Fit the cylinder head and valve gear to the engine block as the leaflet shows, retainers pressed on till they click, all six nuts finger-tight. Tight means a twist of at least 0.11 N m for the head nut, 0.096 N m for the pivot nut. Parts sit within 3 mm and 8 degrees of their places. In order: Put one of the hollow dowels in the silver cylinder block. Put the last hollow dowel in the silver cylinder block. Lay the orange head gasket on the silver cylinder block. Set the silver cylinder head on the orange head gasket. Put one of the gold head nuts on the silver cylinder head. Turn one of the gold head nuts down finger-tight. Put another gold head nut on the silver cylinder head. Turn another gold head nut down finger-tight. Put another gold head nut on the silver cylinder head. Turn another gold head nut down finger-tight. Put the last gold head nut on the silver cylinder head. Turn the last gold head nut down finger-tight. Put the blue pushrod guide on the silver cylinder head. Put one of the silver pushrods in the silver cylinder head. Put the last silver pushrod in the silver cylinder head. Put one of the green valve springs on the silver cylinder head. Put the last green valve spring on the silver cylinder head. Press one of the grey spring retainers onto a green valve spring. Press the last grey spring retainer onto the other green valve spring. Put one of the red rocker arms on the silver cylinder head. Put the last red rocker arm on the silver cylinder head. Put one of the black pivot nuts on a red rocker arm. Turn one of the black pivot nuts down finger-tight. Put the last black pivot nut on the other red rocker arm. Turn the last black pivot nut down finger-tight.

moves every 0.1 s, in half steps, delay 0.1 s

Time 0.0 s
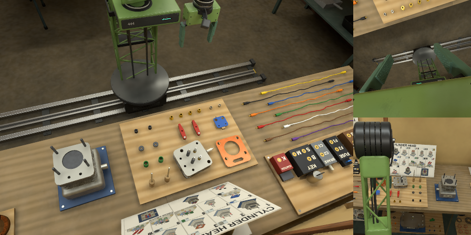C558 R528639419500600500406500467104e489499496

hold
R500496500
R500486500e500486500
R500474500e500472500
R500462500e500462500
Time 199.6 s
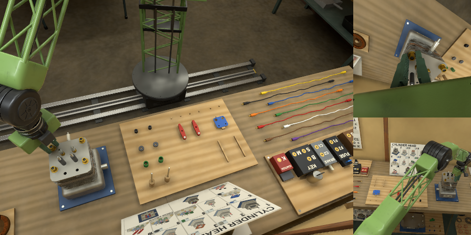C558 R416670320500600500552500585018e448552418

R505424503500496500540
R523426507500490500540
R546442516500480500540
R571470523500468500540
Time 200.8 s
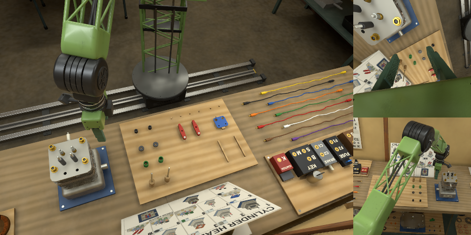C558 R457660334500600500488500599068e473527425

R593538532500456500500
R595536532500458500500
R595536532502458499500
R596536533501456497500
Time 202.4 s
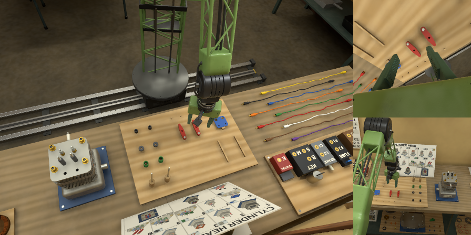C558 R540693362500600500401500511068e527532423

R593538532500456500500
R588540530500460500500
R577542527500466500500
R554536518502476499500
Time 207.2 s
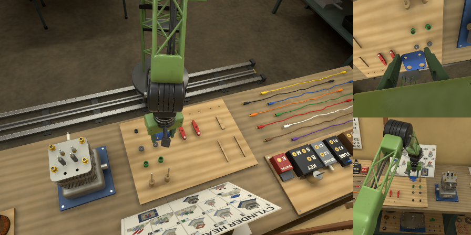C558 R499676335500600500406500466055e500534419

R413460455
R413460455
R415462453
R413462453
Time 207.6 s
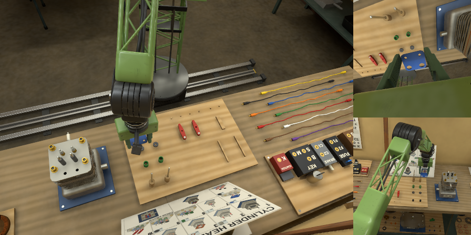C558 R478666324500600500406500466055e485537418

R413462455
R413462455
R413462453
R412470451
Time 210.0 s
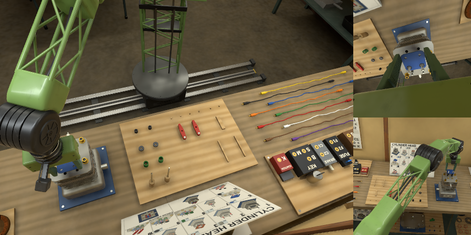C558 R435663301500600500406500466055e460566409

hold
hold
R500508500
R500516500
R500526500
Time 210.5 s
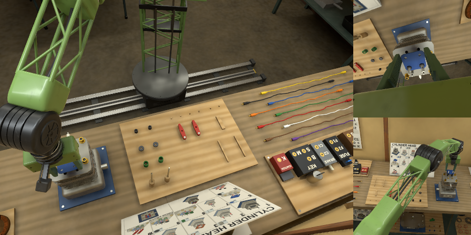C558 R435664301500600500406500466055e460566409

R500528500
R500524500
R500514500
hold
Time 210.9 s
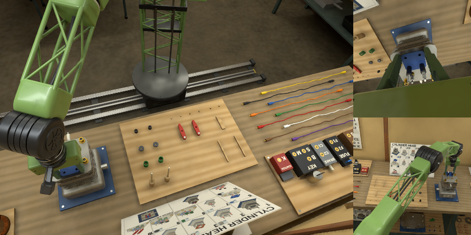C558 R435670301500600500406500466055e460569408

R500502500500500500515
R500500500500500500507
R500498500
R500500500
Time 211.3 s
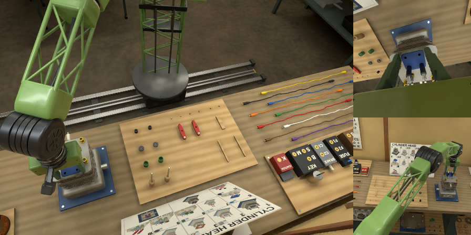C558 R434670301500600500406500466062e460569408

hold
hold
R500484500
R500464500
R500432500
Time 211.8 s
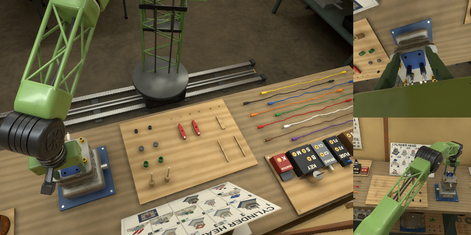C558 R435669301500600500406500466062e460569408

R500412500
R509406501
R522418503500500500460
R549450507500500500460
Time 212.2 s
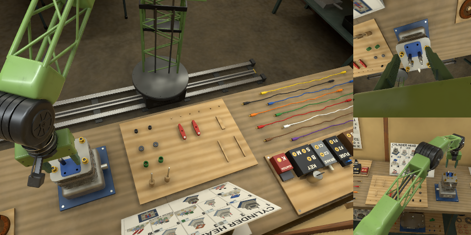C558 R436649302500600500406500466062e462558412

R575482509500500500460
R594510511
R603526512
R606536513
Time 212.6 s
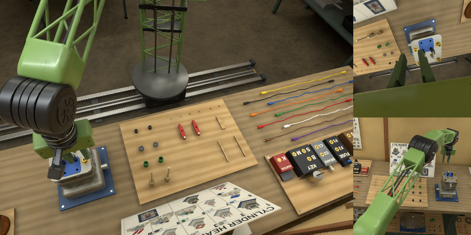C558 R453647304500600500406500466020e473549413

R606536513
R605538511
R605538511
R606540513
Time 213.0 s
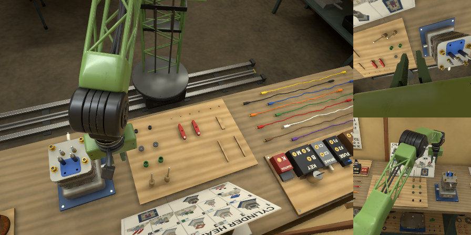C558 R473654306500600500406499467020e483547413

R604540514
R603540512
R599544511
R575556511
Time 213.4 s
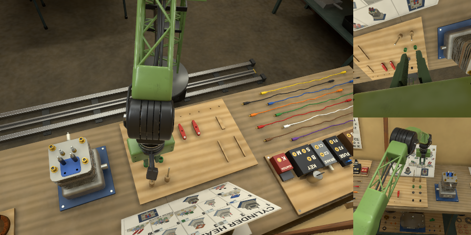C558 R499664309499600500406499466020e500548412

R548566505
R524560503
R509542501
R498518501
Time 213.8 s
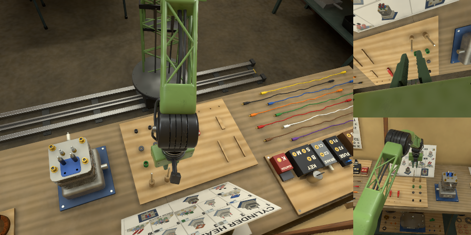C558 R508677310499600500406500466020e504554409

R497506499
hold
hold
R500508500
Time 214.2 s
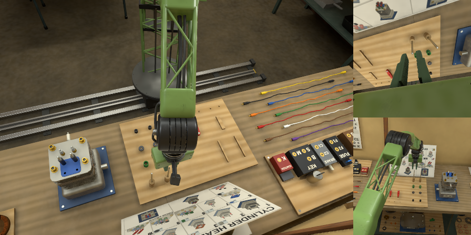C558 R508678310500600500406500466020e504555409

R498520501
R498534501
R500542500
R500536500
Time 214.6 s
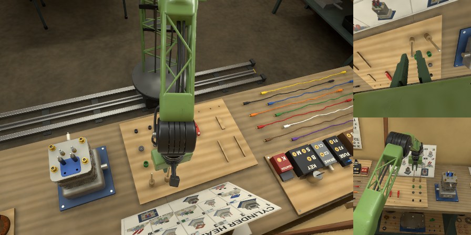C558 R508684310500600500406500466020e504557408

R500524500
R500510500
R500504500
R500502500500500500480
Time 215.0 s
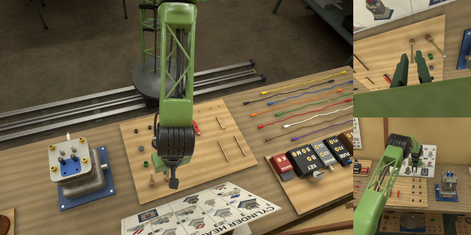C558 R508688310500600500406500466020e504561407

hold
hold
hold
hold
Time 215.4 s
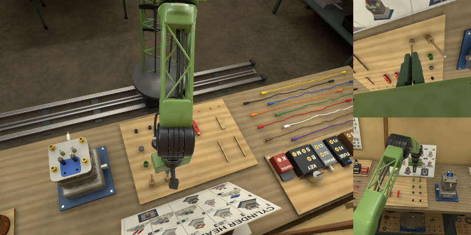C558 R508688310500600500406500466004e504561407

hold
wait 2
R500486500
R500468500
R500440500
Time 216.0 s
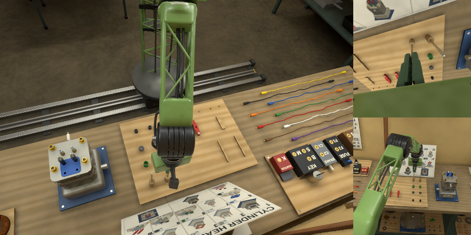C558 R508686310500600500406500466004e504560407

R498420501
R487406500
R474402498
R463406496
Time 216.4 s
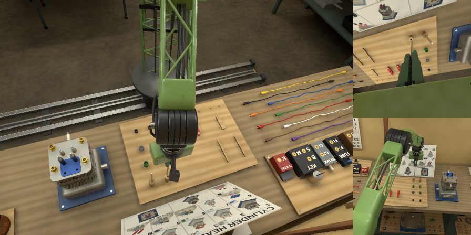C558 R506668310500600500406500466004e503550411

R454410494
R437424494
R420438493
R409456493
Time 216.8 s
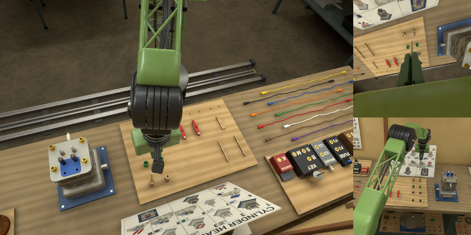C558 R494650309500600500406500466004e497541415

R404466490
R401472489
R401472489
R402472491
